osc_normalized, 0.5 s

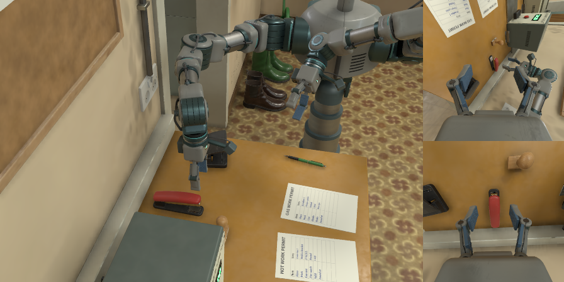R 630 -350 138, 1 5 -100, 100 -4 1, 64. L 410 -121 235, 77 -27 -58, 53 -24 81, 82. Base. Camera 1553 -119 1045, -76 -16 -63, -21 98 0

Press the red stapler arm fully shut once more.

[0.003, 0.005, 0.007, 0.000, 0.000, 0.000, -0.33, 0.000, 0.000, 0.000, 0.000, 0.000, 0.000, -0.70, 0.000, 0.000, 0.000]
